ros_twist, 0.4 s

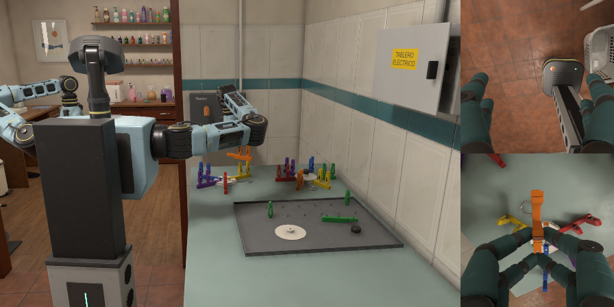R 507 -381 182, 3 -17 -99, -92 39 -9, 5, tips 19 -10 129, 19 11 130, -19 5 128, -19 -5 128. L 407 283 225, 0 0 -100, 0 -100 0, 112, tips 19 66 131, 19 -66 131, -19 -66 131, -19 66 131. Base. Camera -996 -483 582, 96 8 -28, 8 -100 -1

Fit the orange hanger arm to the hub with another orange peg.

right_twist: {linear: {x: -0.015, y: -0.017, z: -0.049}, angular: {x: 0.04, y: 0.14, z: 0.00}}
right_gripper: {position: 0.000}
right_thumb: {thumb_x: 0.000, thumb_y: 0.000, thumb_z: 0.000}
right_index: {index_x: 0.000, index_y: 0.000, index_z: 0.000}
right_middle: {middle_x: 0.000, middle_y: 0.000, middle_z: 0.000}
right_ring: {ring_x: 0.000, ring_y: 0.000, ring_z: 0.000}
left_twist: {linear: {x: 0.000, y: 0.000, z: 0.000}, angular: {x: 0.00, y: 0.00, z: 0.00}}
left_gripper: {position: 0.112}
left_thumb: {thumb_x: 0.000, thumb_y: 0.000, thumb_z: 0.000}
left_index: {index_x: 0.000, index_y: 0.000, index_z: 0.000}
left_middle: {middle_x: 0.000, middle_y: 0.000, middle_z: 0.000}
left_ring: {ring_x: 0.000, ring_y: 0.000, ring_z: 0.000}
cmd_vel: {linear: {x: 0.000, y: 0.000}, angular: {z: 0.000}}
